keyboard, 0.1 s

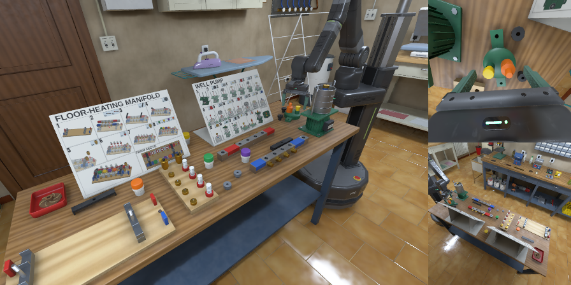R 433 445 1092, 0 100 0, -82 0 57, 107. Base. Camera 1297, -2 52 85, 100 4 0

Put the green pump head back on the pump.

> f11
